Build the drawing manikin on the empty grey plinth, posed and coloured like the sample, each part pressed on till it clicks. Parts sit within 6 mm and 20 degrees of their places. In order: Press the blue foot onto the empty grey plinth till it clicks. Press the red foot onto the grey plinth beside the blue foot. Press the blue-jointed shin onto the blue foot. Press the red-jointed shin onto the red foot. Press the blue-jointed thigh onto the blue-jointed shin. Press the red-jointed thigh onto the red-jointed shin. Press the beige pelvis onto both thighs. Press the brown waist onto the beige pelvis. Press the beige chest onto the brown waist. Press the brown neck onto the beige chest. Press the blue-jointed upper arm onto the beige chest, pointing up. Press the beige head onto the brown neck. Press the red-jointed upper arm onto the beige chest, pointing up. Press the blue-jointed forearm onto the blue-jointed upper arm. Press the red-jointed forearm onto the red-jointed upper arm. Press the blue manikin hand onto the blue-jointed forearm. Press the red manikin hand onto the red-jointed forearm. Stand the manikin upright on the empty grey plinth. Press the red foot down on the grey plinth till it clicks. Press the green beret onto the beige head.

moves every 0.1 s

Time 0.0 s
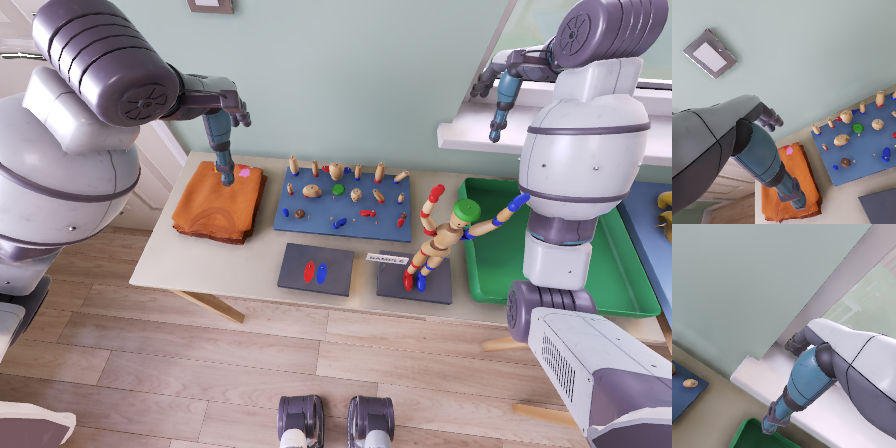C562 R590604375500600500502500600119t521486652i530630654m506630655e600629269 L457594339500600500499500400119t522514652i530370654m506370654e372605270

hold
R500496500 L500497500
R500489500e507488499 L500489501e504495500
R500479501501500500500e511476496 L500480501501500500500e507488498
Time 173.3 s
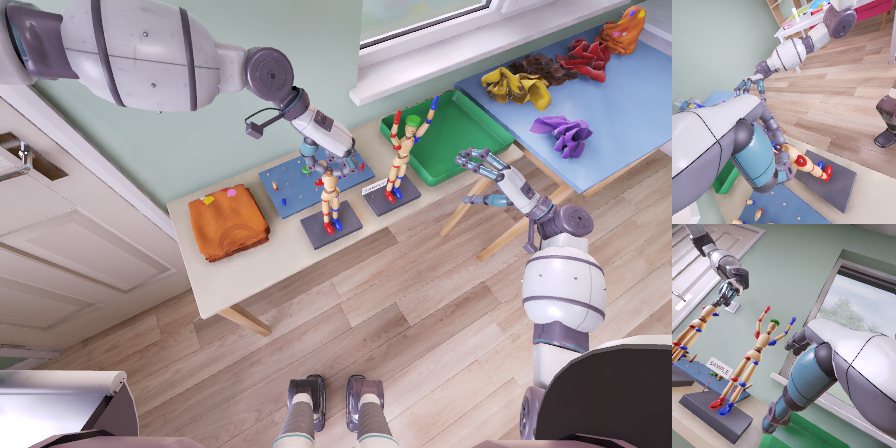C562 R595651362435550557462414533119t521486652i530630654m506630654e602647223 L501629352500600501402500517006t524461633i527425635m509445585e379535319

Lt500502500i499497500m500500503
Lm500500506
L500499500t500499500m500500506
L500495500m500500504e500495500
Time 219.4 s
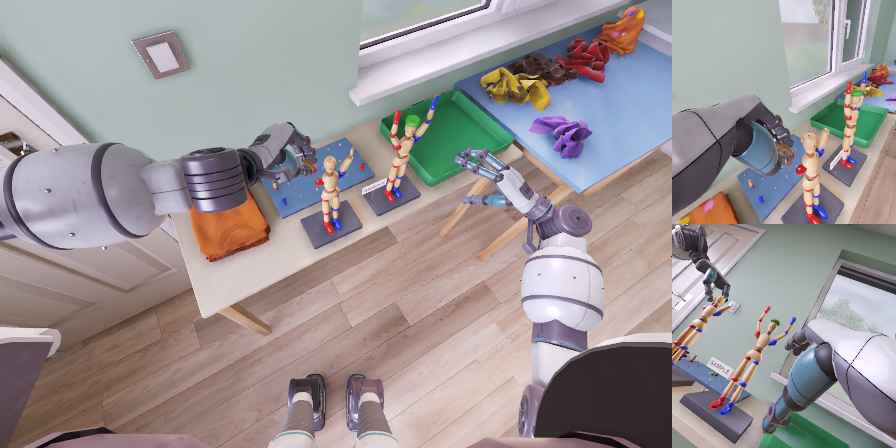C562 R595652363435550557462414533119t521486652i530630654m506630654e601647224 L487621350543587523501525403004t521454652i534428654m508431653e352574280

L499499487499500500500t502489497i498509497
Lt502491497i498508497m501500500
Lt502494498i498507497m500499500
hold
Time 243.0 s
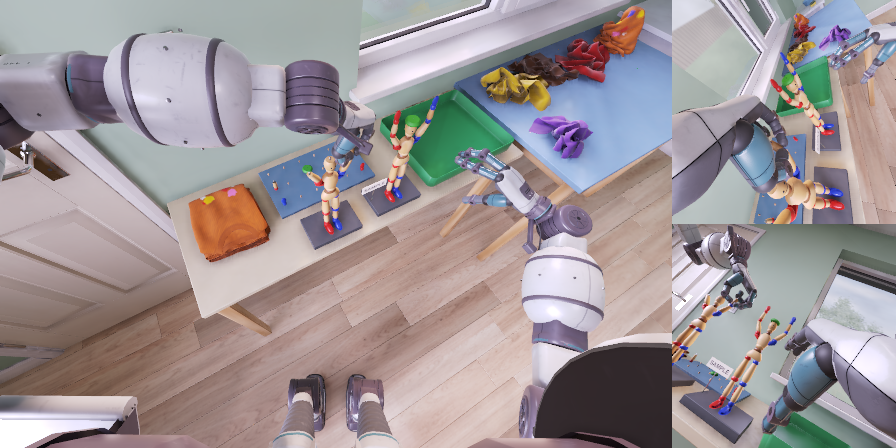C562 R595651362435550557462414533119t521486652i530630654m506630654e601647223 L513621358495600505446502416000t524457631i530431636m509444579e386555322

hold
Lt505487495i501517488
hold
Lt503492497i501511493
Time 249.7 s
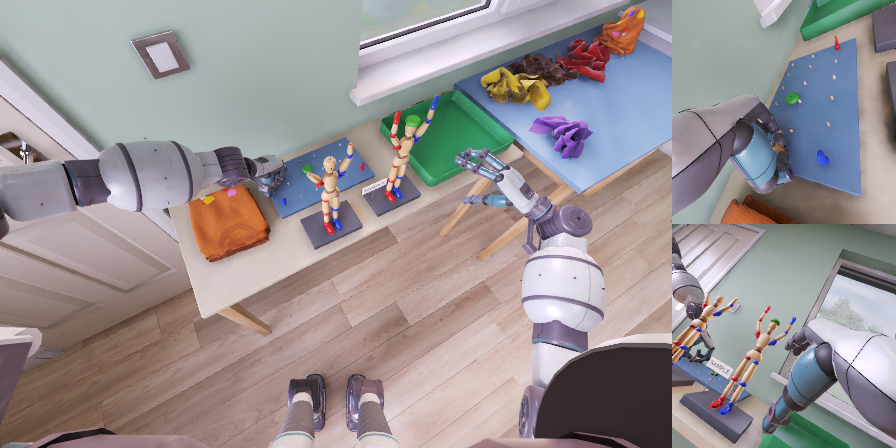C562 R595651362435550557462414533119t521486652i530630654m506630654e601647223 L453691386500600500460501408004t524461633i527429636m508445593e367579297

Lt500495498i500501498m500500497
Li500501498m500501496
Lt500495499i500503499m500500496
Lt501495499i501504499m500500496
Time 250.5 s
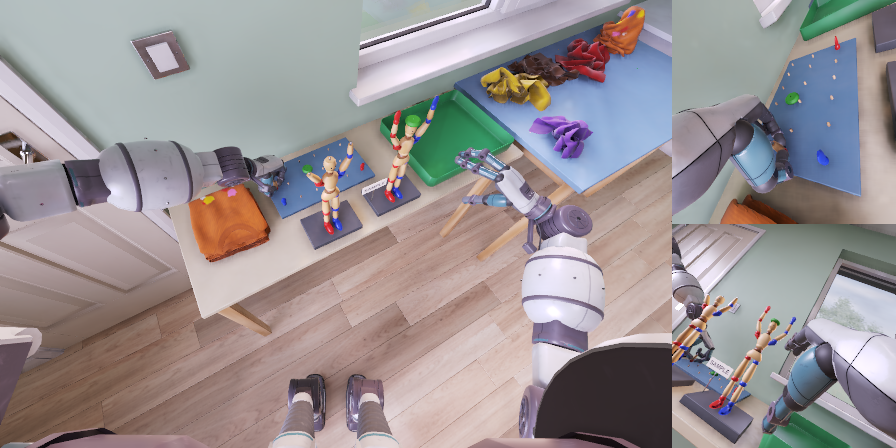C562 R595651362435550557462414533119t521486652i530630654m506630654e601647223 L453691386500600500460500408000t524458633i527430635m509445585e367579297

L500492500m500500496
L501483498
L504473495t500496499i500503498m500499497e492484499
L509462490e489480498
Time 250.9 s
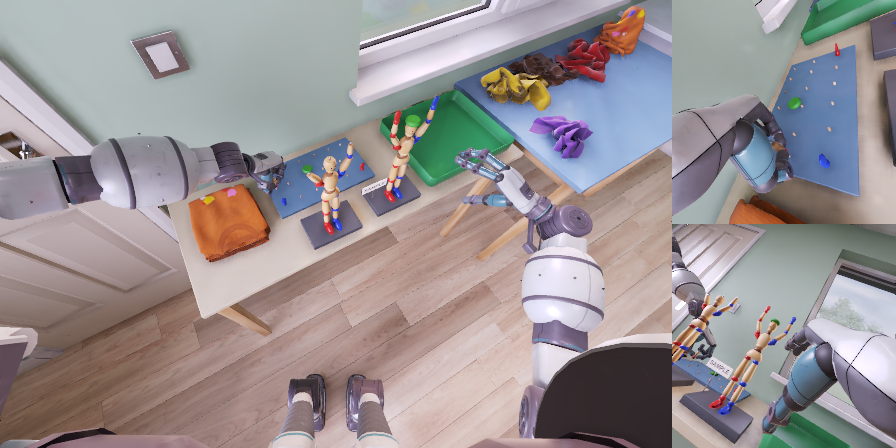C562 R595652362435550557462414533119t521486652i530630654m506630654e601647223 L454685385500600501460501408000t524458633i527430636m509445580e365576296

L515455484t501496499m500499499e488479496
L518454477499501500500t501495498i501505497e488482494
L520452475t501494498i501506497e489482495
L521453475499501500500t501493497e491483497
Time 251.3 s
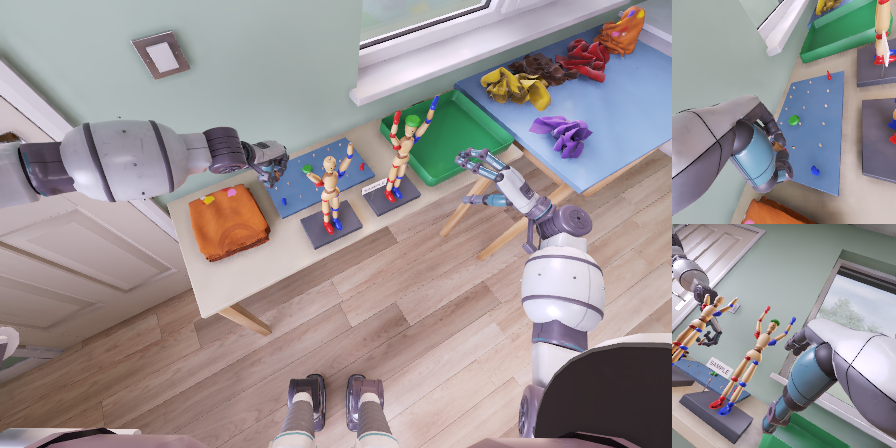C562 R595651362435550557462413533119t521486652i530630654m506630654e601647224 L460666377501600501460501408001t524458633i527430635m509444579e360568294

L521453475t501492497i501507497e493483498
L521452476499501500500i501508496e494482499
L520452476e495482500
L521452475499501500500e497484502
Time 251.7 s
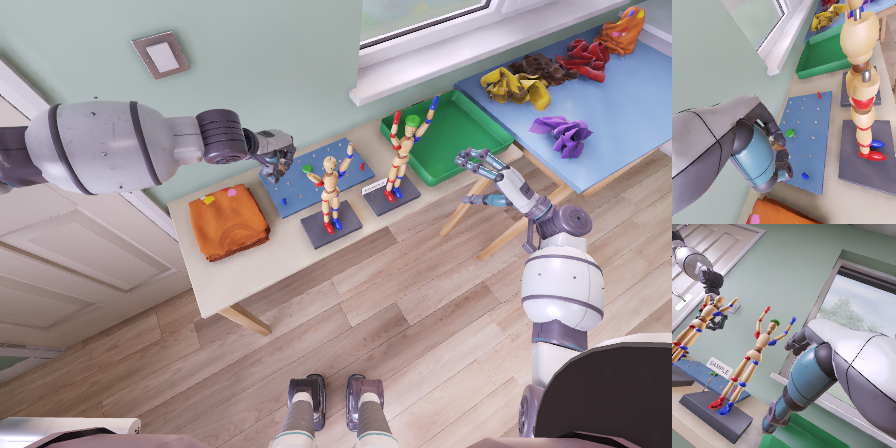C562 R595652363435550557462414533119t521486652i530630654m506630654e601647224 L469647367501600501459501409000t524458633i527430635m509444579e357562293

L521452475e499484504
L522453475499501500500e501484507
L523455474e503485509
L524458474e506486511
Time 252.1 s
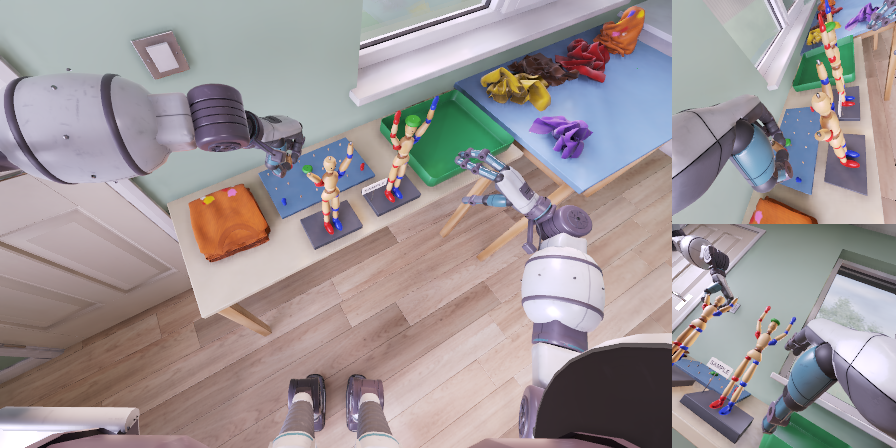C562 R595652362435550557462414533119t521486652i530630654m506630654e601647223 L477627357501600501458501409000t524458633i527430635m509444579e357556295

L524462475500501500500e508488513
L521472478e509491513
L515485484
L508492492
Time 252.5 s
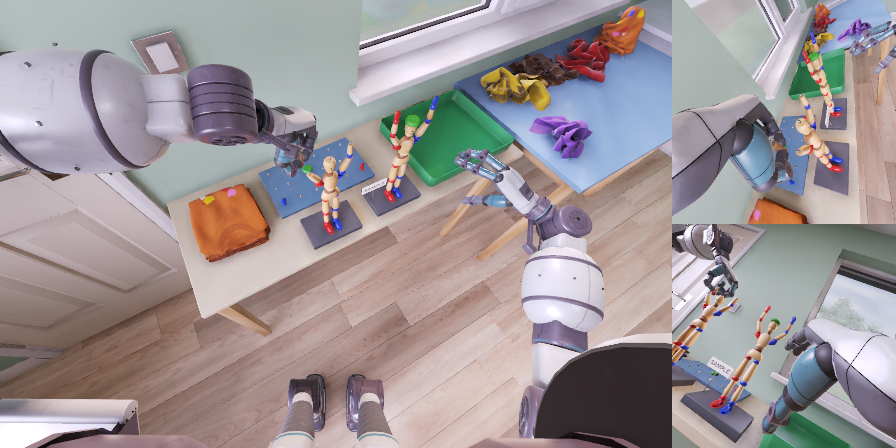C562 R595652362435550557462414533119t521486652i530630654m506630654e601647223 L485616348501600501457502410000t524458633i527430635m509444579e360552299

hold
hold
L500500500
hold
hold
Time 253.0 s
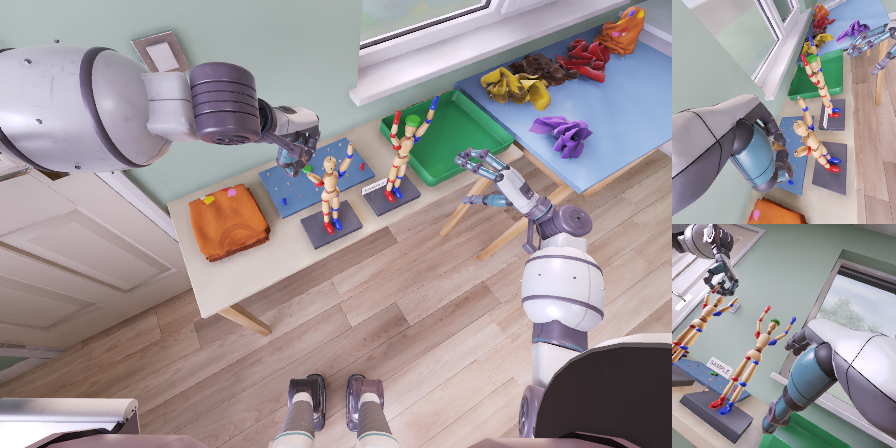C562 R595652362435550557462414533119t521486652i530630654m506630654e602647223 L486615347501600501457501410000t524458633i527430635m509444579e361552300

L501500500
L502501499
L504501498501500499500
L504502497
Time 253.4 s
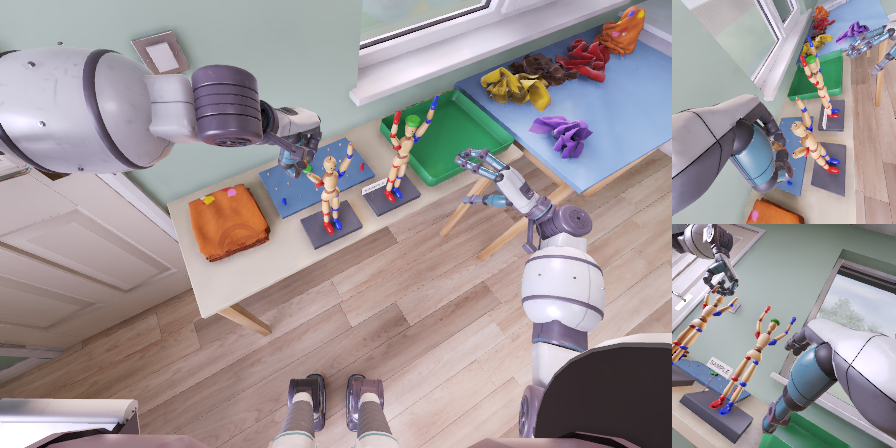C562 R595652362435550557462414533119t521486652i530630654m506630654e601647223 L487616346502600501457502410000t524458633i527430635m509444579e361553300

L505502497502500498500
L504502498503500498500
L504503498502500498500
L503504498502500499500
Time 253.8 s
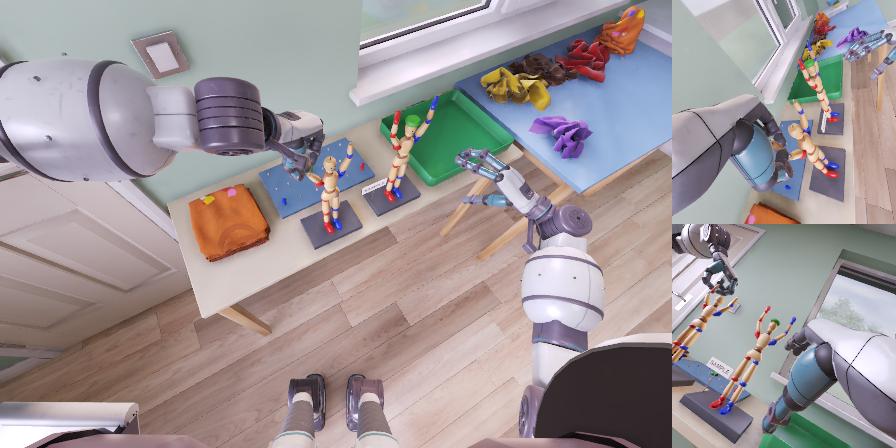C562 R595652362435550557462414533119t521486652i530630654m506630654e601647224 L489617346504600504457506410000t524458633i527430635m509444579e361555300

L502505499501500499500
L501504500
L500503501
L500503500
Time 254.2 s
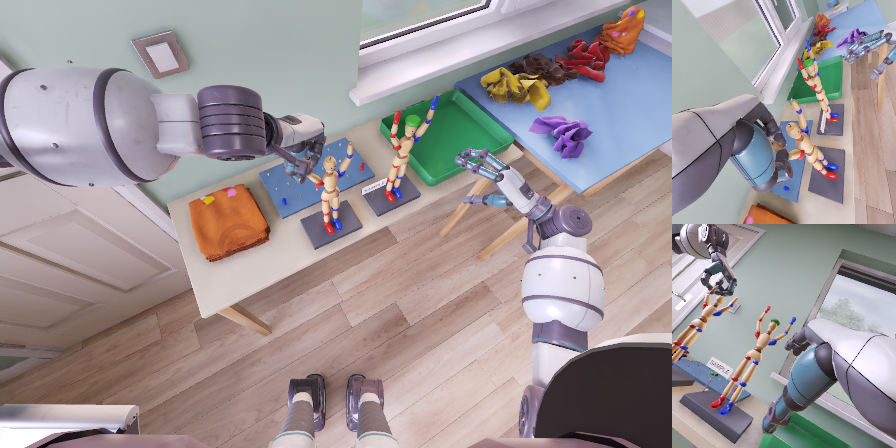C562 R595652362435550557462414533119t521486652i530630654m506630654e601647223 L489618346505600505458506410000t524458633i527430635m509444579e361556300

L500503500
L500503500
L500503500
L500505500
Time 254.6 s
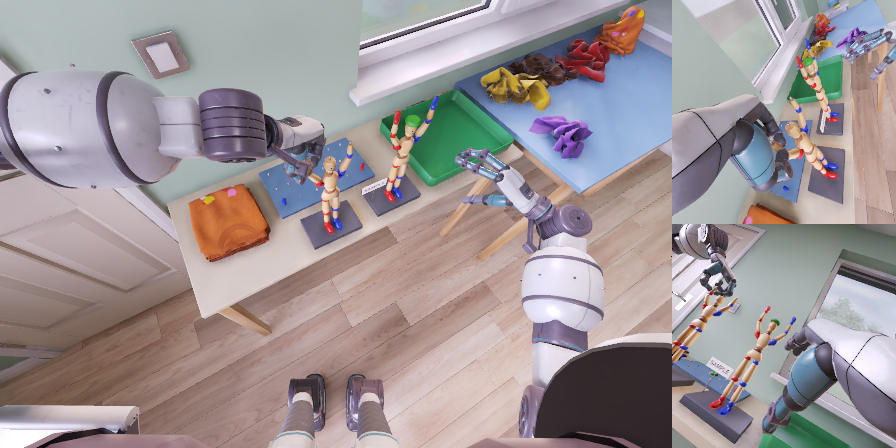C562 R595652363435550557462414533119t521486652i530630654m506630654e601647224 L489619346505600505457507410000t524458633i527430635m509444579e361557300

L500506500
L500500500
hold
hold
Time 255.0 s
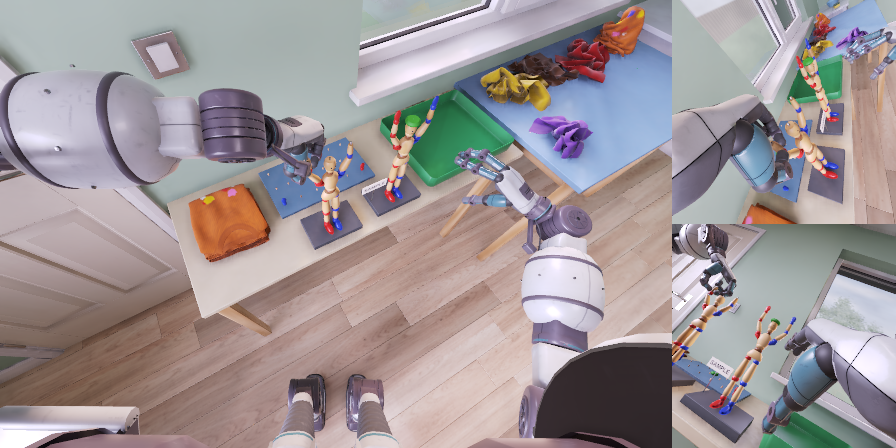C562 R595652362435550557462414533119t521486652i530630654m506630654e601647223 L489619346505600505458506410001t524458633i527430635m509444579e361557299

hold
hold
Lt502492497
hold
hold
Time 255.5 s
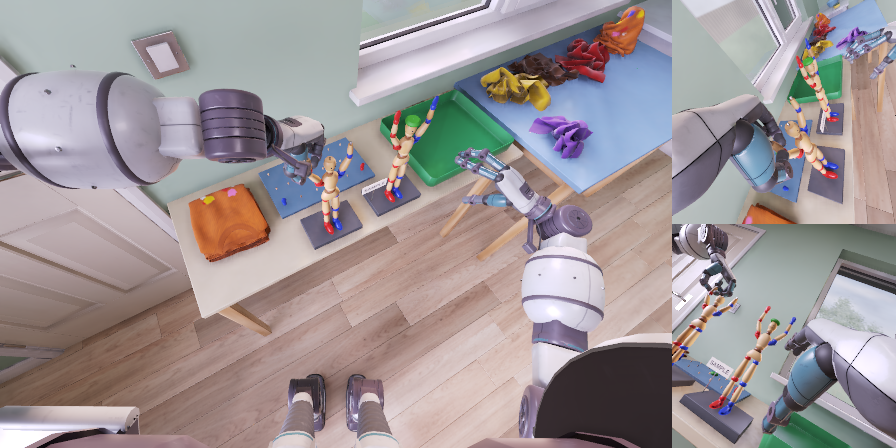C562 R595652362435550557462414533119t521486652i530630654m506630654e601647223 L489619346505600505458507410000t524458633i527430635m509444579e361557300

L500498500
L500495500
L498493501499500501500
L496493503498500502500
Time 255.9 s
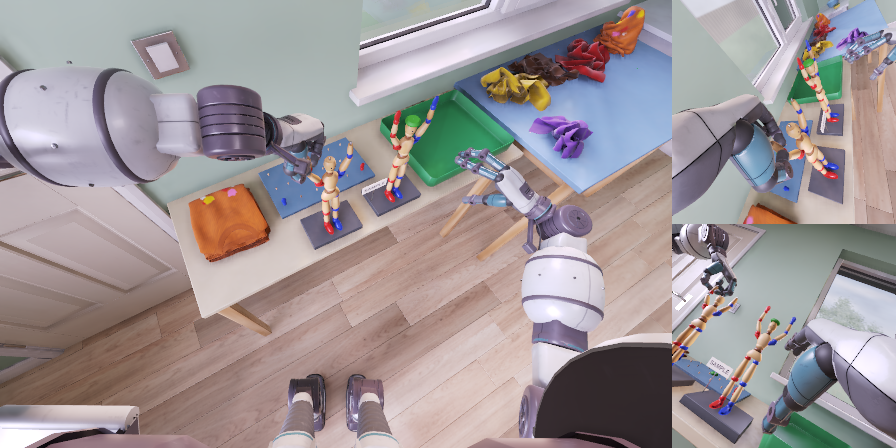C562 R595652362435550557462414533119t521486652i530630654m506630654e601647223 L489617346505600504457506410000t524458633i527430635m509444579e361556300

L495494504497500503500
L494496504497500503500
L496497503
L498499501
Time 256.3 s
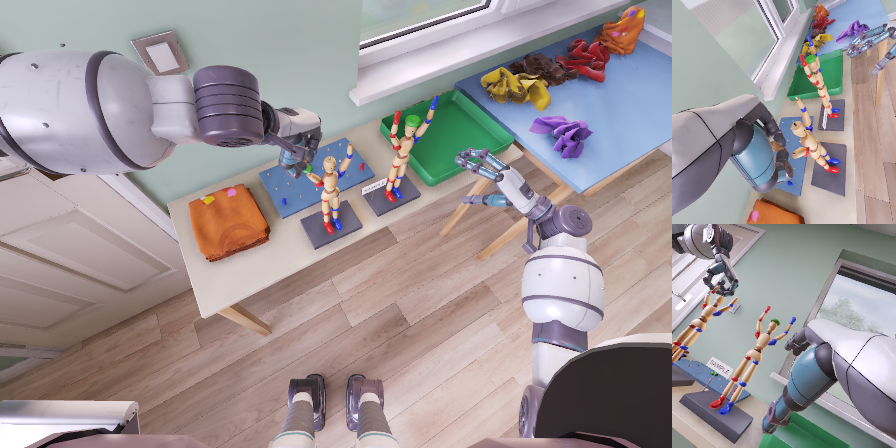C562 R595652362435550557462414533119t521486652i530630654m506630654e601647223 L487616347501600501457501410000t524458633i527430635m509444579e361554300

hold
hold
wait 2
L502501499501500499500
L503501498502500498500
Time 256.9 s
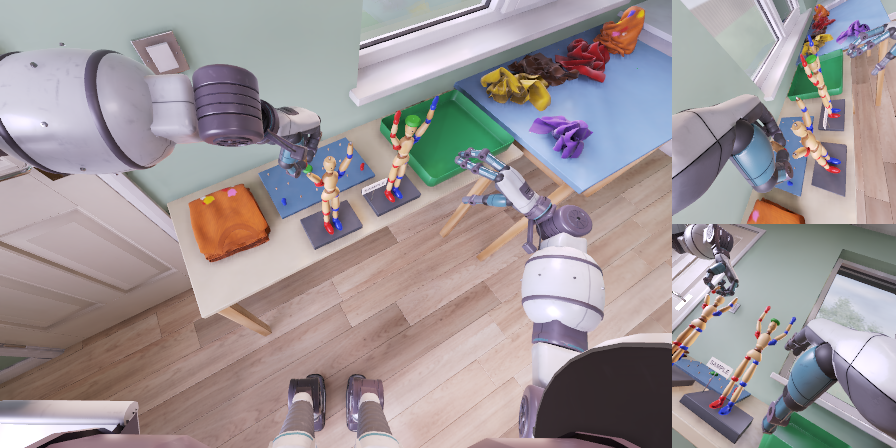C562 R595652362435550557462414533119t521486652i530630654m506630654e601647223 L487616347502600501457502410000t524458633i527430635m509444579e361554300

L504502498504500497500
L504502498505500497500
L504504498504500497500
L503504498504500497500
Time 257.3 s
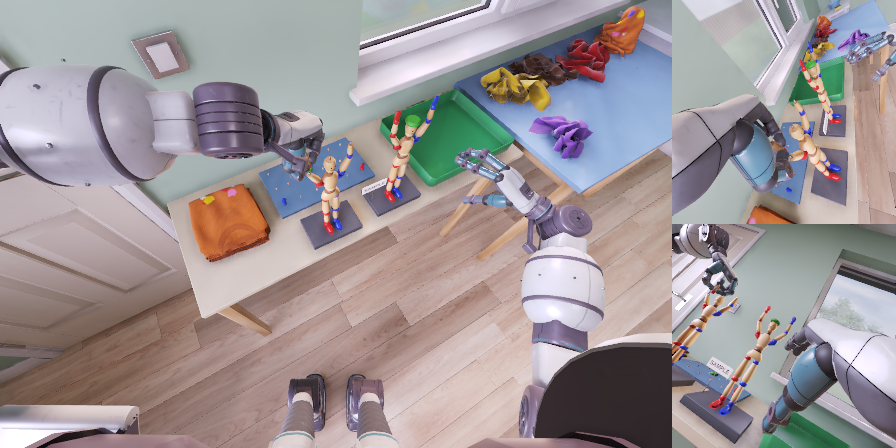C562 R595652362435550557462414533119t521486652i530630654m506630654e601647224 L489617346506600507458509410000t524458633i527430635m509444579e361557299

L502504499
L500503500
L500503500
L500504500
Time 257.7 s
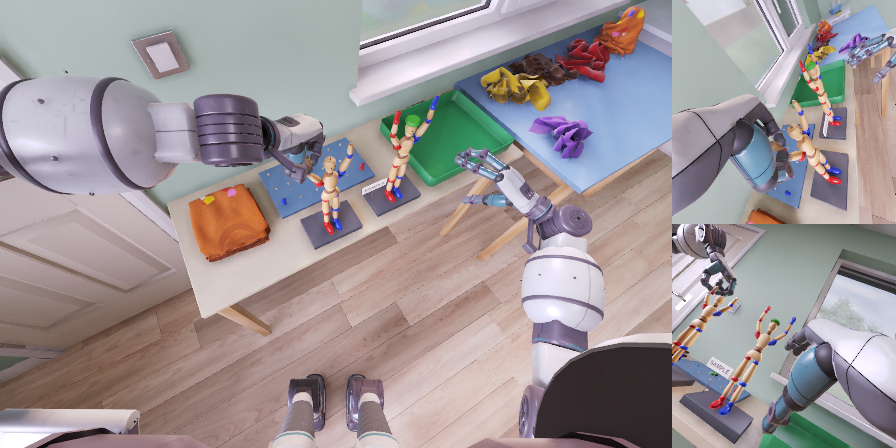C562 R595652362435550557462414533119t521486652i530630654m506630654e601647223 L489618346507599509458511410000t524458633i527430635m509444579e360558298

L500503500
L500503500
L500504500
L500506500
